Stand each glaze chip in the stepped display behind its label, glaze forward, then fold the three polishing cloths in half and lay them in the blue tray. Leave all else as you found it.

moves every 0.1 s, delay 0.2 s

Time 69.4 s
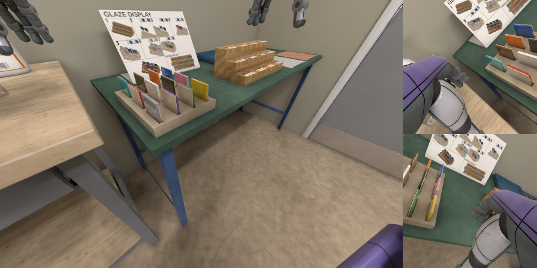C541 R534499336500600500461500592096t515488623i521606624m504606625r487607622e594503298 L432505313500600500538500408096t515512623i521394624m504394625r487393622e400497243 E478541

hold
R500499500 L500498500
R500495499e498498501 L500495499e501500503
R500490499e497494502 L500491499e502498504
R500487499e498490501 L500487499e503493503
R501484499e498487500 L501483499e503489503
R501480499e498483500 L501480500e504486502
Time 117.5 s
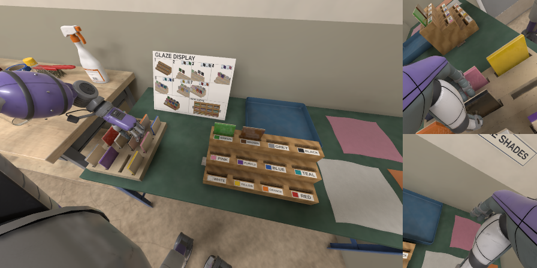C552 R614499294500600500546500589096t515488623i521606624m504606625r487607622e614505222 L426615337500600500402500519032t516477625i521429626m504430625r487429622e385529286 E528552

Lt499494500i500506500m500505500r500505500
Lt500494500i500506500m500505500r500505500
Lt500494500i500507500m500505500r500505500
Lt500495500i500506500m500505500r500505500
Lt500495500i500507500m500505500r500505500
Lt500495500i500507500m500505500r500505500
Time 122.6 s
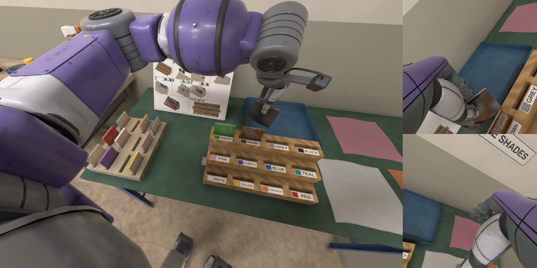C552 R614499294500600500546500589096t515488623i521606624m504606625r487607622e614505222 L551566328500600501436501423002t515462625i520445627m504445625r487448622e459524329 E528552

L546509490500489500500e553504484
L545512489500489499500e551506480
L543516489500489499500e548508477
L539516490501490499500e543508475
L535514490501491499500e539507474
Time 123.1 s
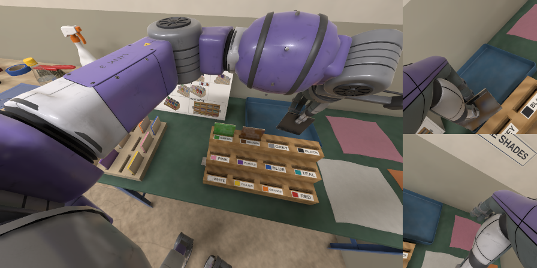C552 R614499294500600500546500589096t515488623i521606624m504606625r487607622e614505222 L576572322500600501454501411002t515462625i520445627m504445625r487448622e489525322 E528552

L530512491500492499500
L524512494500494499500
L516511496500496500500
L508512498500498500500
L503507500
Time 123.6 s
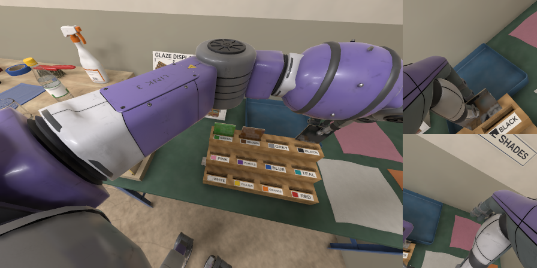C552 R614499294500600500546500589096t515488623i521606624m504606625r487607622e614505222 L593579318500600502468502405002t515462625i520445627m504445625r487448622e509529308 E528552

L501502500
hold
hold
L499501499500500499500
L499502498501499498500
L499503498501499497500
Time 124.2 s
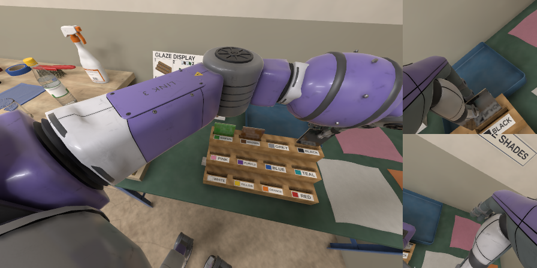C552 R614499294500600500546500589096t515488623i521606624m504606625r487607622e614505222 L595582317500600502469502405002t515462625i520445627m504445625r487448622e512531305 E528552

L500504498500499497500
L500505498500500498500
L500505499500500499500t499476490m500502499
L500505500
L500505500
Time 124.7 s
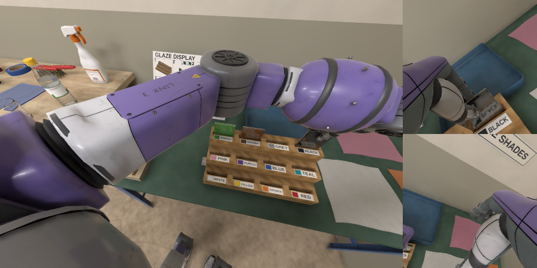C552 R614499294500600500546500589096t515488623i521606624m504606625r487607622e614505222 L595584316505600503470504405002t515462625i520445627m504445625r487448622e510533306 E528552

L500505500
L500505500
L499505500
L500500500
L500498501
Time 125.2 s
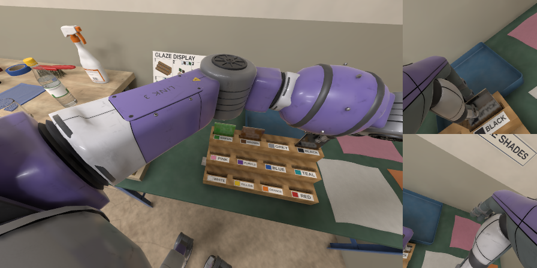C552 R614499294500600500546500589096t515488623i521606624m504606625r487607622e614505222 L595586316505600503470504405002t515462625i520445627m504445625r487447622e510534306 E528552

L500497500
hold
hold
hold
hold
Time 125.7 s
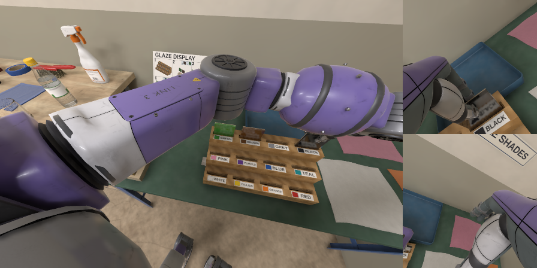C552 R614499294500600500546500589096t515488623i521606624m504606625r487607622e614505222 L595586316505600502470504405003t515462625i520445627m504445625r487447622e510535306 E528552

hold
L500500501
L501501501
L501503501
L500504500
L500504500
L500504500
L500504500
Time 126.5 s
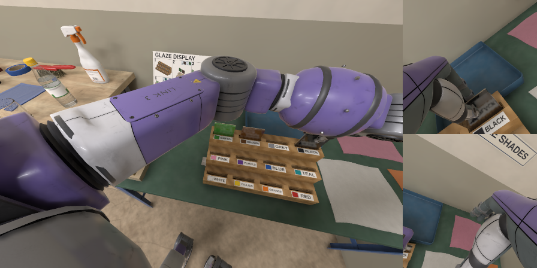C552 R614499294500600500546500589096t515488623i521606624m504606625r487607622e614505222 L595587316505600502470504405003t515462625i520445627m504445625r487447622e510535306 E528552

L500505500
L500504499
L500504499t499476490r500505497
L500504500
hold
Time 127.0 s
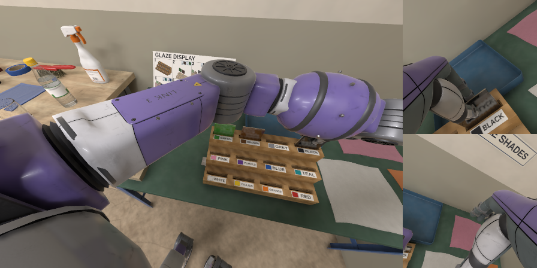C552 R614499294500600500546500589096t515488623i521606624m504606625r487607622e614505222 L595590316505600502470504405003t515462625i520445627m504445625r487447622e510537306 E528552

Lm500502500r501503498
hold
L499503500
hold
L500500500
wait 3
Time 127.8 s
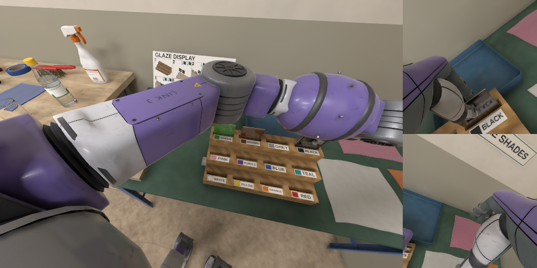C552 R614499294500600500546500589096t515488623i521606624m504606625r487607622e614505222 L595590316505600502470504405003t514462625i520445627m504445626r487447621e510537306 E528552

Lt499478491r501503499
Lt499489496i500509497m500501499r500501499
Lt500501500i500499500m500499500r499500500
Lr500499500
Lt500501500i500498500m500498500r500498500
Lt500501500i500498500m500497500r500497500
Lt500503500i499497500m500496500r500496500
Lt500507499i500490499m500492500r500492500
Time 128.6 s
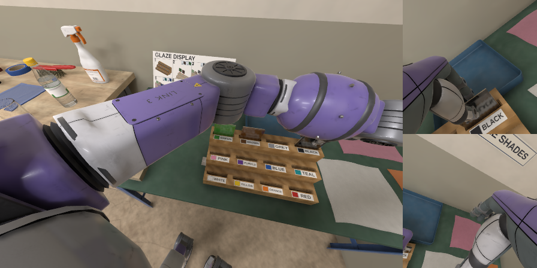C552 R614499294500600500546500589096t515488623i521606624m504606625r487607622e614505222 L595590316505600502470504405006t515464625i520442627m504443626r487445622e510537306 E528552

Lt500511499i500486499m500488500r501487500
Lt500510500i501490499r501490500
Lt500507500r501492500
Li501500499
hold
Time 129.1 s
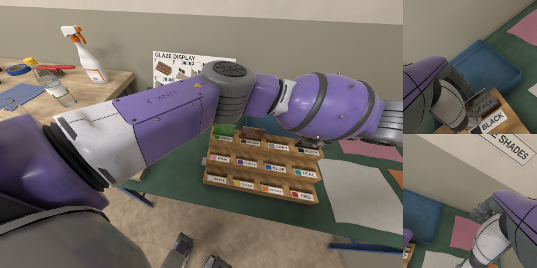C552 R614499294500600500546500589096t515488623i521606624m504606625r487607622e614505222 L595590316505600502470504405029t514474625i520429626m504431626r487432621e510537306 E528552

hold
hold
hold
L500494500
L499487500t501500500
L498478500
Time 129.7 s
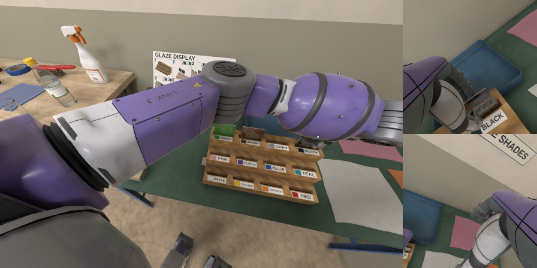C552 R614499294500600500546500589096t515488623i521606624m504606625r487607622e614505222 L595590316505600502470504405033t514477625i521430625m504429626r488429621e510537306 E528552

L494472501500501500500
L478479502500505500500
L461492504500509500500e461494532
L453497505499510500500e453496533
L452499505499511501500e450499529
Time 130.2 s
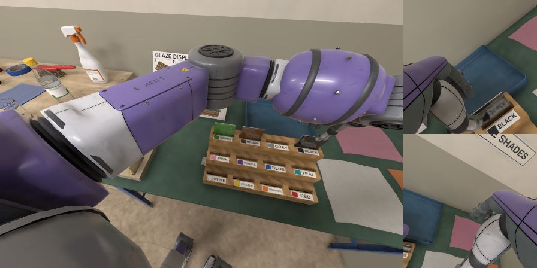C552 R614499294500600500546500589096t515488623i521606624m504606625r487607622e614505222 L588579317506600503465504406033t515477625i521430625m504429626r488429621e505532311 E528552

L452500504499511501500e448500525
L452500504499511501500e447500521
L452500504499511501500e447500516
L453500504499511501500e444499512
L453501504499511501500e444499507
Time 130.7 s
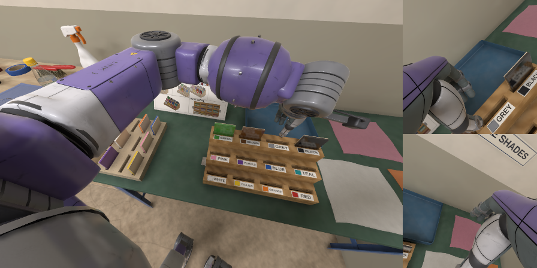C552 R614499294500600500546500589096t515488623i521606624m504606625r487607622e614505222 L562578319506600501447504415033t515477625i521430625m504429626r488429621e478531326 E528552

L452502504499511501500e444499502
L453501504499510501500
L453500504499510501500
L452502504499511501500
L453504503499511500500
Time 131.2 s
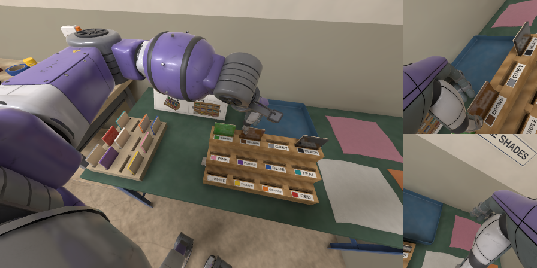C552 R614499294500600500546500589096t515488623i521606624m504606625r487607622e614505222 L536579321505600499431503428033t515477625i521430625m504429626r488429621e447531329 E528552

L453504503499511500500
L453504503500510501500e447493473
L452505503500510501500
L454505503499510501500
L453506502499510501500
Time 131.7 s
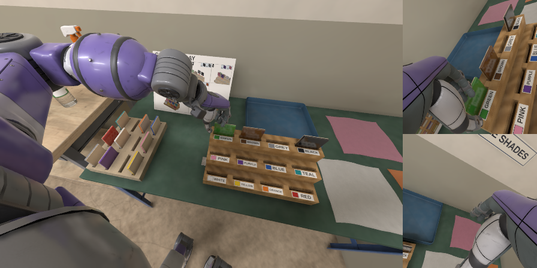C552 R614499294500600500546500589096t515488623i521606624m504606625r487607622e614505222 L509580323504600498417502444033t515477625i521430625m504429626r488429621e414529317 E528552

L454508501500510501500
L454509500500510501500
L454508500500509501500
L453509499500509501500
L454509499501510501500
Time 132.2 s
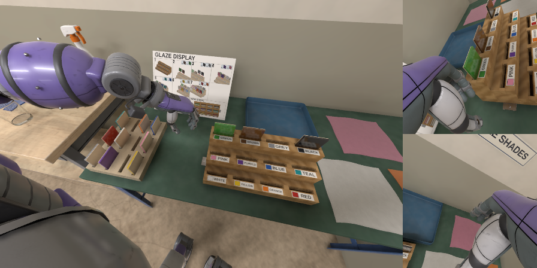C552 R614498294500600500546500589096t515488623i521606624m504606625r487607622e614505222 L483584323503600496408501460033t515477625i521430625m504429626r488429621e391528295 E528552

L454509499501510501500
L453510498500510501500
L454510497500509501500e491500470
L453510497500509500500e492501471
L455510498501509500500e495501477
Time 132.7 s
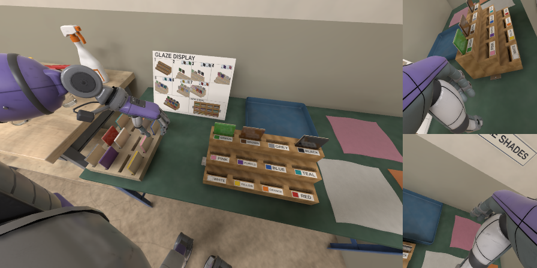C552 R614499294500600500546500589096t515488623i521606624m504606625r487607622e614505222 L457589322501600497403501477033t515477625i521430625m504429626r488429621e380525274 E528552

L454511498501509501500e496503479
L453510497501510501500
L455510497500509501500
L454511497500509501500
L453511497501509501500
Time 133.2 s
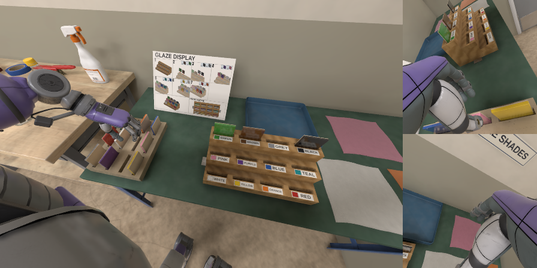C552 R614499294500600500546500589096t515488623i521606624m504606625r487607622e614505222 L432595321501600498400501494033t515477625i521430625m504429626r488429621e378527260 E528552

L453510497501509501500
L453510497501509501500
L454511497501509501500e500505502
L458512497500508501500e501505505
L466517497500507501500e501505509
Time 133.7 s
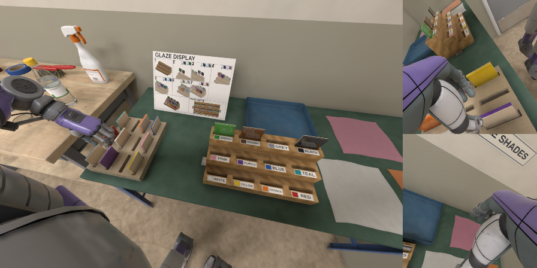C552 R614499294500600500546500589096t515488623i521606624m504606625r487607622e614505222 L406601319501600500401501510033t515477625i521430625m504429626r488429621e377528257 E528552

L478522498500505501500
L489524500
L497523500
L500518501
L500513500
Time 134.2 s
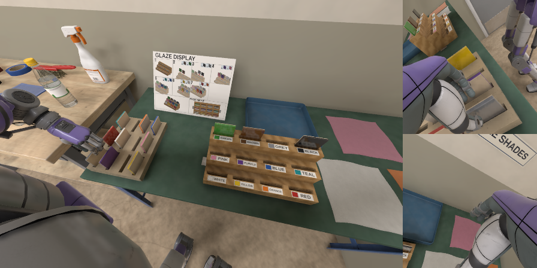C552 R614499294500600500546500589096t515488623i521606624m504606625r487607622e614505222 L393612318500600500402500519033t515477625i521430625m504429626r488429621e378531262 E528552

L500507500
hold
hold
Lt500497500i500502500m500504500r500503500
Lt500494500i500504500m500506500r500505500
Li500504500m500506500
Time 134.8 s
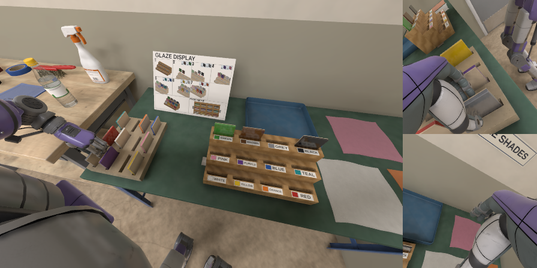C552 R614499294500600500546500589096t515488623i521606624m504606625r487607622e614505222 L393616318500600500402500519033t515477625i521430625m504429626r488429621e378532265 E528552

Lt500495500i500504500m500506500r500505500
Lt500495500i500504500m500506500r500505500
Li500504500m500506500r500505500
Lt500495500i500504500m500506500r500505500
Lt500495500i500504500m500506499r500505500
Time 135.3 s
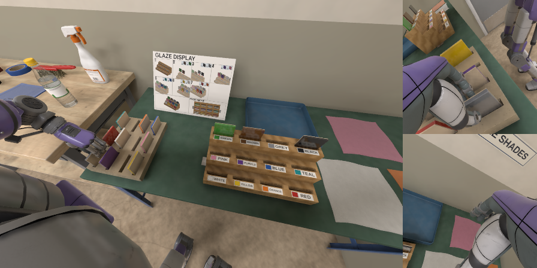C552 R614499294500600500546500589096t515488623i521606624m504606625r487607622e614505222 L393616318500600500402500519017t515469625i521436625m504439626r488437622e378532265 E528552

Lt499495500i500504500m500506499r500505500
Lt499495500i500505500m500506500r500505500
Lt500500499i500505500m501500500r500505500
Lt500500499i500505500r500505500
Li500505500r500501500
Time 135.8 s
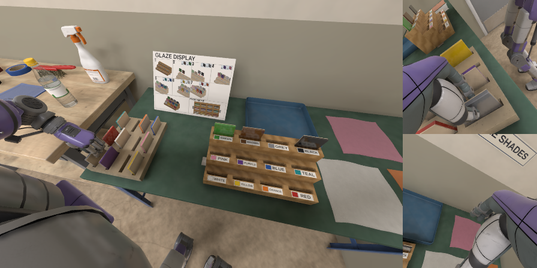C552 R614499294500600500546500589096t515488623i521606624m504606625r487607622e614505222 L393616318500600500402500519006t515465625i521442625m503445627r488444622e378532265 E528552

Li500505500
Lt501491498i500503499m500503499r500502499
Lt501482494i499507496m500505497
Lt502476491i499510494m500507497r500503499
hold
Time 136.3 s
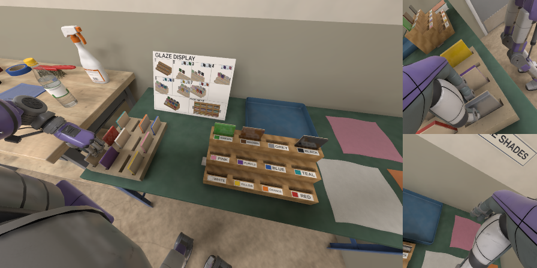C552 R614499294500600500546500589096t515488623i521606624m504606625r487607622e614505222 L393616318500600500402500519005t515466625i521446626m504445625r487446622e378532265 E528552

Lt502479492i499512495r501504498
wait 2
L500492500
L500483500
L500474499
L501467500
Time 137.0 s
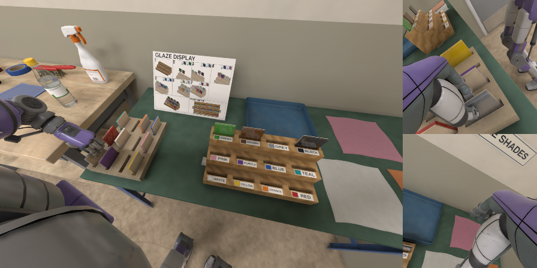C552 R614499294500600500546500589096t515488623i521606624m504606625r487607622e614505222 L393615318500600500402500519003t515464624i520446625m504446625r488446622e378532264 E528552

L501460500r500501500
L506458501500499499500
L521466503501497499500
L537479505501495500500e500500492
L545486506502493500500
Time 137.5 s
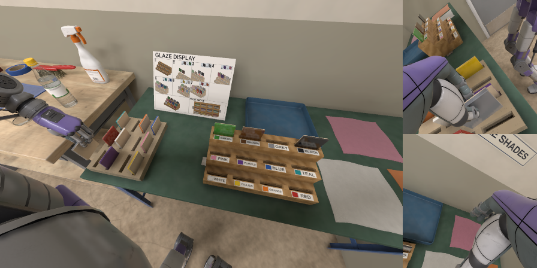C552 R614499294500600500546500589096t515488623i521606624m504606625r487607622e614505222 L394596318500600500402500518003t515464624i520446625m504446625r488447621e377527258 E528552

L547487506502493499500
L547487506502493499500
L548488506502493499500
L546489506503493499500
L547489506503493499500
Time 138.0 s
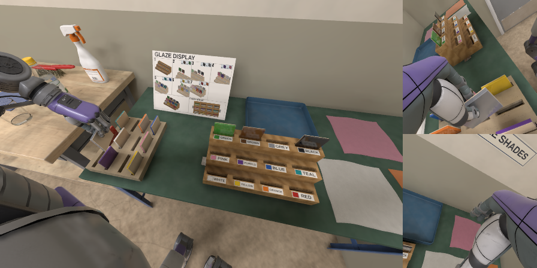C552 R614498294500600500546500589096t515488623i521606624m504606625r487607622e614505222 L417586321500600503400499507003t515464624i520446625m504446625r488447621e377525255 E528552

L547489506502493499500
L547488506501493499500e502501520
L546488506502493499500e504502524
L547489506502493499500e505500527
L548489505502493499500e508499531
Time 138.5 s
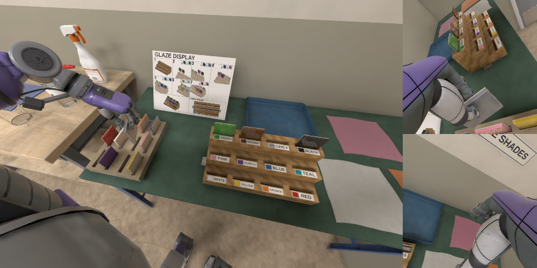C552 R614498294500600500546500589096t515488623i521606624m504606625r487607622e614505222 L443580325499600507400500493003t515464624i520446625m504446625r488447621e378525263 E528552

L547489505502493500500t500480492r500502499e510503535
L546490505501493500500
L547489506501493499500
L546492504501493499500
L547490504501492499500
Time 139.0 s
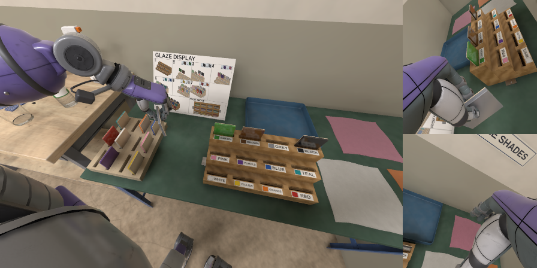C552 R614499294500600501546499589096t515488623i521606624m504606625r487607622e614505222 L469575328498599510402500481003t515464624i520446625m504446625r487447621e384526282 E528552

L547491504501492500500
L548491505501492500500
L547491505500492499500
L548492504500492499500
L548494503501492499500
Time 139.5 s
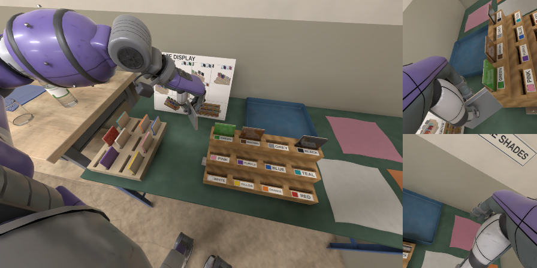C552 R614499294500600500546500589096t515488623i521606624m504606625r487607622e614505222 L495570331497599512406501467003t515464624i520446625m504446625r487448621e400527306 E528552

L548495503500492499500
L547496503500492499500
L548496503500491499500e552497520
L547497503500491499500e551495515
L547498502500491499500e551497511
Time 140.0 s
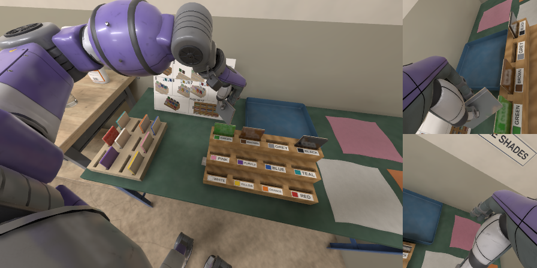C552 R614499294500600500546500589096t515488623i521606624m504606625r487607622e614505222 L522567333496599511412502453003t515464624i520446625m504446625r487448621e427528324 E528552

L548501500499490498500e553500507
L546506498499488498500e553502502
L547508496499487498500e554503498
L547509495499487498500e552504495
L541511494499486498500t499480492e547506492
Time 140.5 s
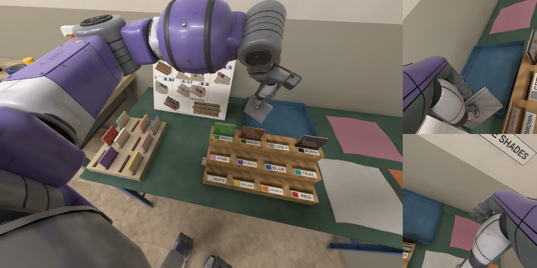C552 R614499294500600500546500589096t515488623i521606624m504606625r487607622e614505222 L548567333496600508423502436003t515463624i520446625m504446625r487448621e457526329 E528552

L533511492499485497500e541506490
L521512489499484497500
L509514486499484498500
L504514486499484498500
L503513487499485498500
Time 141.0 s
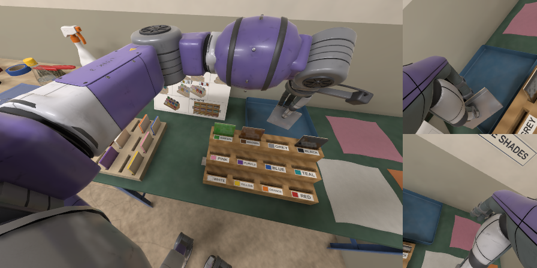C552 R614499294500600500546500589096t515488623i521606624m504606625r487607622e614505222 L568573329498600504443503418003t515463624i520446625m504446625r487447621e481529325 E528552

L502512489499488499500
L502511491499490499500
L502512494499494499500
L501513497500497500500
L500508499
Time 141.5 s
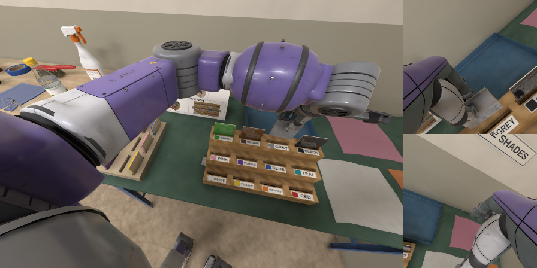C552 R614499294500600500546500589096t515488623i521606624m504606625r487607622e614505222 L570580322501600502466502406003t515463624i520446625m504446625r487447621e489534321 E528552

hold
L500500500
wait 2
L500502500499499500500
L500503500e501499500
L500503500499498500500e501498500
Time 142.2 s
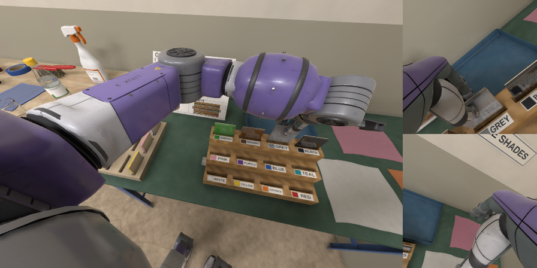C552 R614499294500600500546500589096t515488623i521606624m504606625r487607622e614505222 L570583322500600502469502405003t515463624i520446625m504446625r487447621e490537321 E528552

L500503500
L501504500
L500506500
L500505500
L500505500
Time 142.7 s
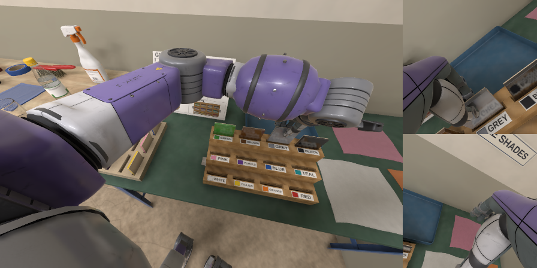C552 R614499294500600500546500589096t515488623i521606624m504606625r487607622e614505222 L570585321500600501471501404003t515463624i520446625m504446625r487447621e490537320 E528552

L500505500
L500505500
L500504500
L500505500
L500505500
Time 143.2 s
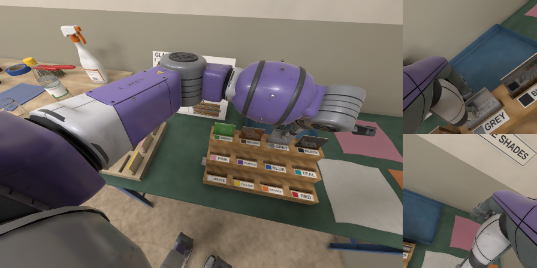C552 R614499294500600500546500589096t515488623i521606624m504606625r487607622e614505222 L570589321500600501471501404003t515463624i520446625m504446625r487447621e490539320 E528552

L500505500t498480493m500506497r500501500
hold
hold
hold
Lt499490497i500507498m501503499
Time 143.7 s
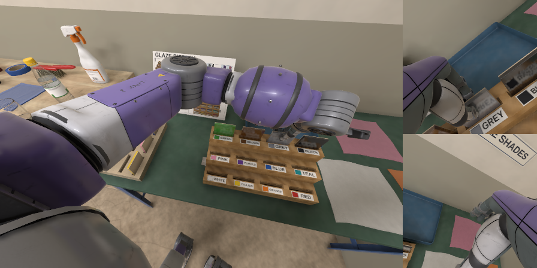C552 R614499294500600500546500589096t515488623i521606624m504606625r487607622e614505222 L570591322500600501471501404003t514464624i520446625m504446625r487447622e490540320 E528552

Lt500500499i500501500m501500500r500500499
Lt500501500i500499500m500499500r500499500
Lt500501500i500498500m499498500r500498500
Lt500501500m499498500r500497500
Lt500502500i500497500m500497500r500496500
Lt500507500i500492500m500491500r500489500
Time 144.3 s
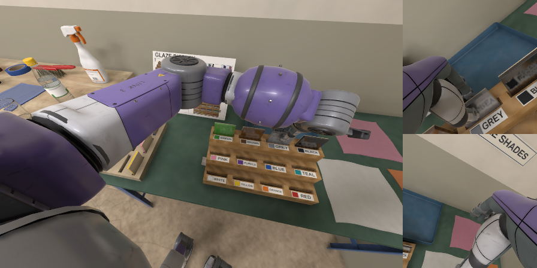C552 R614499294500600500546500589096t515488623i521606624m504606625r487607622e614505222 L570591322500600501471501404007t515466625i520444626m504445625r487446621e490540320 E528552

Lt500511500i500487500m500486500r501489500
Lt500509500i501489500r501490500
Lm501494500r500493500
Lm501498500
hold
